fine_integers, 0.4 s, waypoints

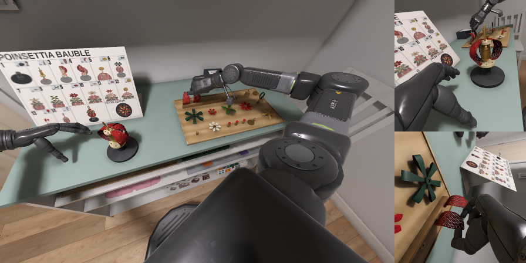R 497 -448 887, 59 -27 -76, 41 91 0, 13, tips 17 27 107, 17 65 108, 7 44 68, -10 41 61, -21 40 55. L 562 84 861, -37 -39 -85, -31 91 -29, 96, tips 15 12 123, 21 -106 124, 4 -106 125, -13 -107 122, -28 -104 102. Base. Head -43 49. Camera 99 -55 1308, 40 -44 -80, -67 -74 7
49656,-44830,88738,5138,23870,-1914,1302,1708,2665,10683,1741,6537,10776,668,4397,6833,-987,4109,6110,-2140,4036,5529,56248,8423,86095,3350,-26434,4926,9600,1506,1202,12308,2108,-10566,12423,400,-10620,12530,-1252,-10690,12154,-2812,-10437,10222,0,0,0,-7419,8546

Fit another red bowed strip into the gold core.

49396,-43681,97131,5254,23853,-1934,1163,1717,2797,10620,1759,6285,10660,667,4397,6822,-996,4128,6095,-2103,4034,5516,56237,8419,86105,3351,-26434,4928,9600,1506,1202,12308,2108,-10566,12423,400,-10619,12530,-1252,-10691,12154,-2812,-10437,10222,-1,6,2,-7416,8546
